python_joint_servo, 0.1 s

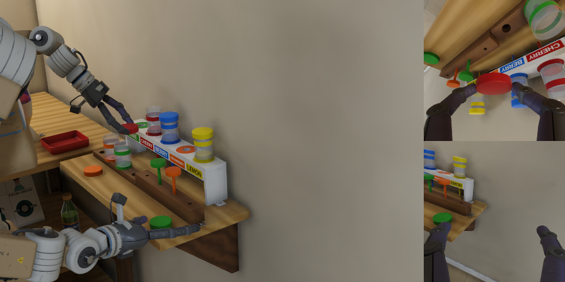R joints -37 5 -7 107 -7 8 78, 329 -196 113, 94 26 -21, 29 -94 16, 126, tips 0 -74 146, 0 74 147. L joints 45 52 -54 106 -51 -25 -12, 469 238 178, 50 -39 -77, 62 79 1, 49, tips 0 33 146, 0 -33 146. Torso joints 619. Base. Camera -221 -1208 741, 52 78 -36, 82 -57 -4
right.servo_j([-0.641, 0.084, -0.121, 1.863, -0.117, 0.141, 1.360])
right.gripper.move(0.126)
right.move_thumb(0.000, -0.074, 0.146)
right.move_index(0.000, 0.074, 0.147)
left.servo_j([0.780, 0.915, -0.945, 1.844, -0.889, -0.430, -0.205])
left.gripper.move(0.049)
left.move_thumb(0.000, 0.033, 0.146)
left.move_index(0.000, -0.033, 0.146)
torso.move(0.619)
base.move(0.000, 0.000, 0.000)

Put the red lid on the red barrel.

right.servo_j([-0.641, 0.084, -0.121, 1.863, -0.117, 0.139, 1.360])
left.servo_j([0.919, 0.890, -0.929, 1.616, -0.992, -0.244, -0.324])
left.gripper.move(0.034)
left.move_thumb(0.000, 0.018, 0.143)
left.move_index(0.000, -0.013, 0.142)
